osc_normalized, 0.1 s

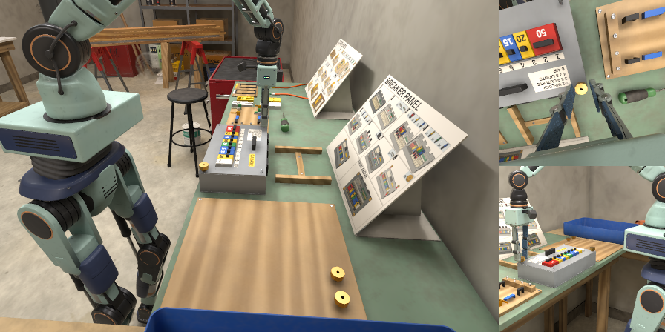R 435 359 93, -1 -1 -100, -19 98 -1, 34. Base. Camera 580 -583 486, -17 83 -53, 98 21 1

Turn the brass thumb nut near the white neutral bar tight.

[0.000, 0.000, 0.000, 0.000, -0.002, 0.354, 0.51, 0.000, 0.000, 0.000]
